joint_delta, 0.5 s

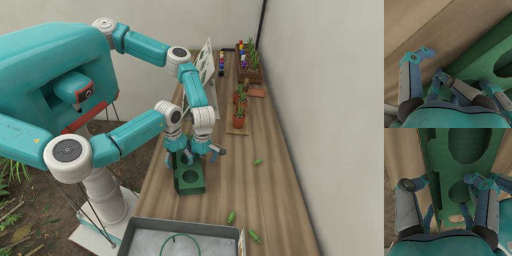R joints 72 6 -68 68 63 -84 87, 462 62 51, 10 6 -99, 96 -25 9, 80, tips 0 -47 123, 46 0 123, 0 47 123, -47 0 123. L joints 73 24 -78 63 -99 76 -7, 532 104 21, 0 -2 -100, 50 -86 1, 0, tips 0 -20 113, 40 0 123, 0 -27 132, -17 0 130. Torso joints 507. Camera 728 -400 656, -32 69 -65, 91 41 -1

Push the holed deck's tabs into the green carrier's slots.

R512482505456500508482499t500502500i500500501r500500500 L495497498497499495501500t500497497i500500500m500504500r499500500
